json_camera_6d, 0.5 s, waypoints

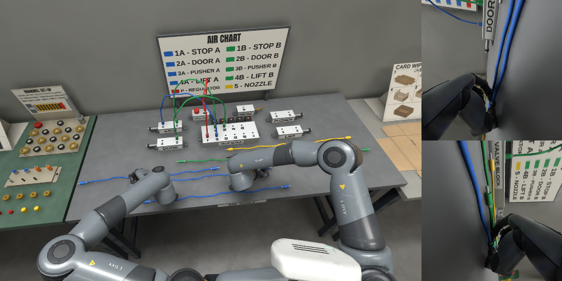R 251 122 989, 78 32 54, 1 -87 49, 3, tips 17 32 107, 25 59 109, 6 44 75, -13 41 67. L -326 189 955, -74 46 49, 26 87 -43, 2, tips 17 -32 108, 25 -58 109, 6 -44 75, -13 -40 67. Base. Camera 854, -3 -64 -77
{"right": {"position": [0.251, 0.122, 0.989], "rotation": [-0.627, 0.377, 0.682, 0.011, -0.871, 0.491], "gripper": 0.003, "thumb": [0.017, 0.032, 0.107], "index": [0.025, 0.059, 0.109], "middle": [0.006, 0.044, 0.075], "ring": [-0.013, 0.041, 0.067]}, "left": {"position": [-0.326, 0.189, 0.955], "rotation": [0.621, 0.188, 0.761, 0.262, 0.865, -0.428], "gripper": 0.002, "thumb": [0.017, -0.032, 0.108], "index": [0.025, -0.058, 0.109], "middle": [0.006, -0.044, 0.075], "ring": [-0.013, -0.040, 0.067]}, "base": [0.000, 0.000, 0.000]}

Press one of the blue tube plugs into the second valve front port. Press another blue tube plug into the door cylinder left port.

{"right": {"position": [0.251, 0.123, 0.989], "rotation": [-0.629, 0.379, 0.679, 0.011, -0.868, 0.496], "gripper": 0.000, "thumb": [0.021, 0.054, 0.095], "index": [0.023, 0.037, 0.095], "middle": [0.006, 0.044, 0.070], "ring": [-0.013, 0.041, 0.062]}, "left": {"position": [-0.326, 0.189, 0.955], "rotation": [0.624, 0.187, 0.759, 0.263, 0.864, -0.429], "gripper": 0.000, "thumb": [0.020, -0.049, 0.099], "index": [0.024, -0.042, 0.099], "middle": [0.006, -0.044, 0.070], "ring": [-0.013, -0.040, 0.062]}, "base": [0.000, 0.000, 0.000]}
